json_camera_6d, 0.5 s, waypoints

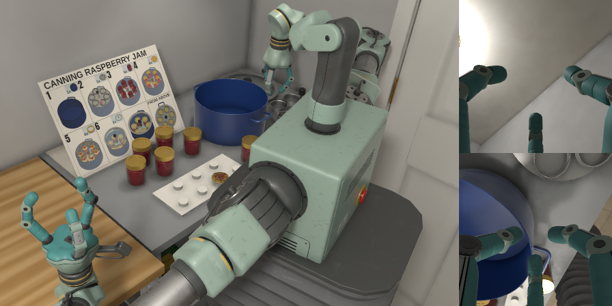R 147 -214 1613, -6 81 58, 54 52 -67, 33, tips 0 -25 147, 21 12 146, -21 12 146. L -269 76 779, 6 -81 -58, 43 -51 74, 72, tips 0 43 147, 38 -22 147, -39 -22 147. Base. Camera 926, 6 -81 -58
{"right": {"position": [0.147, -0.214, 1.613], "rotation": [0.841, -0.269, 0.470, 0.538, 0.516, -0.666], "gripper": 0.033, "thumb": [0.000, -0.025, 0.147], "index": [0.021, 0.012, 0.146], "middle": [-0.021, 0.012, 0.146]}, "left": {"position": [-0.269, 0.076, 0.779], "rotation": [0.899, 0.298, -0.321, 0.434, -0.507, 0.745], "gripper": 0.072, "thumb": [0.000, 0.043, 0.147], "index": [0.038, -0.022, 0.147], "middle": [-0.039, -0.022, 0.147]}, "base": [0.000, 0.000, 0.000]}

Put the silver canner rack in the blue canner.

{"right": {"position": [0.268, -0.254, 1.736], "rotation": [0.841, -0.276, 0.465, 0.538, 0.516, -0.666], "gripper": 0.035, "thumb": [0.000, -0.026, 0.147], "index": [0.022, 0.013, 0.147], "middle": [-0.023, 0.013, 0.147]}, "left": {"position": [-0.269, 0.075, 0.780], "rotation": [0.899, 0.297, -0.322, 0.434, -0.508, 0.744], "gripper": 0.072, "thumb": [0.000, 0.043, 0.147], "index": [0.038, -0.022, 0.147], "middle": [-0.038, -0.022, 0.147]}, "base": [0.000, 0.000, -0.001]}
